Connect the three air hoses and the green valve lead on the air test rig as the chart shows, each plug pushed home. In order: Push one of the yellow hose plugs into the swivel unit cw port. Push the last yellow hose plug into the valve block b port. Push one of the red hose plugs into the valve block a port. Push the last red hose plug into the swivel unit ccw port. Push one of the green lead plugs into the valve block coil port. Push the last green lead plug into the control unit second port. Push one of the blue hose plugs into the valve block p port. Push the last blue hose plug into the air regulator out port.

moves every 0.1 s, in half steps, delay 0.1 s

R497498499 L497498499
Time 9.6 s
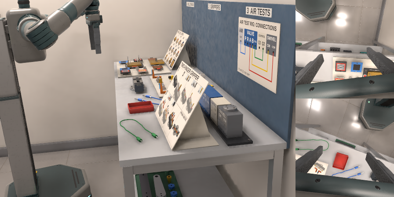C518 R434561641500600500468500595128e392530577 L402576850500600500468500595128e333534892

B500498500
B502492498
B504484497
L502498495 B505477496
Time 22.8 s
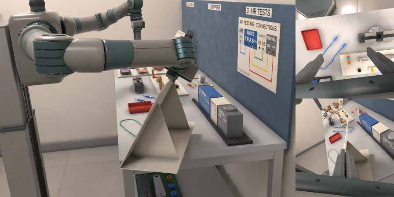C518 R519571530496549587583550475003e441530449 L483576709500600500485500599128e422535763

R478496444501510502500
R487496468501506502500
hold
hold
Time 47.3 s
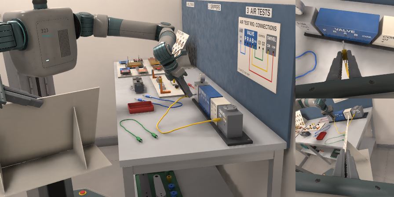C518 R416571481561549562539550423003e303530484 L545619626546586520540500408015e520549696

L520510482497542499500
L523522482499538498500e497498517
L520532486500530500500
L517536494
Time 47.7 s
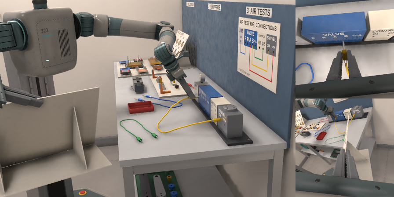C518 R416570481561549562539550423003e303530484 L549621623550586509517500402015e519548701

L511530499
L505520502
hold
hold
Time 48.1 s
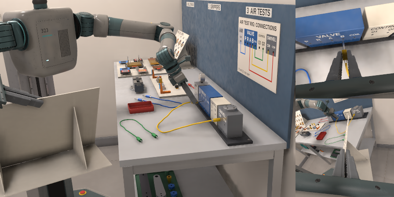C518 R416571481561549562539550423003e303530484 L551626622550587506512500401015e519550701

hold
hold
L506508504499502498500
L513516505
L519520507
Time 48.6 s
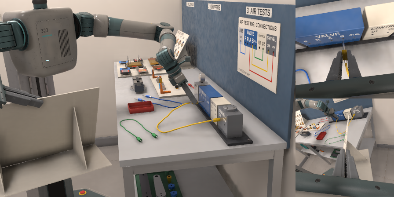C518 R416571481561549562539550423003e303530484 L551627622550586506512500401015e519550701

L520516506500502500500
L520510506500502500500
L520504504
L522500505
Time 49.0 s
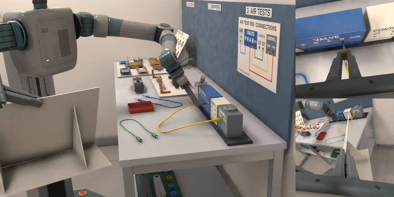C518 R416571481561549562539550423003e303530484 L554630622550586505510500401015e518551701

L527498505
L529498506
L534498506
L534498506
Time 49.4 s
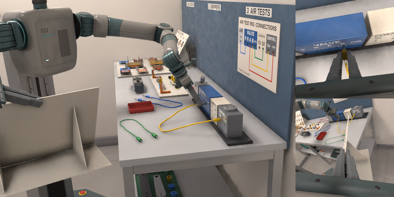C518 R416570481561549562539550423003e303530484 L558630622550587505510500401015e518551702

L534500506
L531500505
hold
L508500503
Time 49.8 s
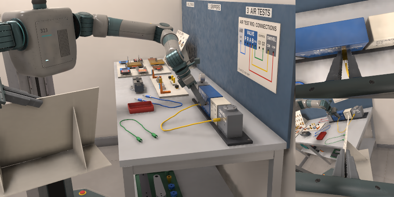C518 R416570481561549562539550423003e303530484 L561630623549587505510500401015e518551702

L504498503
L499498503
L496498502
L495498503
hold
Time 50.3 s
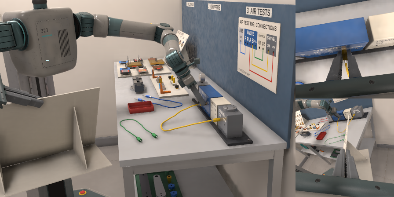C518 R416571481561549562539550423003e303530484 L561630623550587505510500401015e518551702

hold
hold
L496498502500500500519
hold
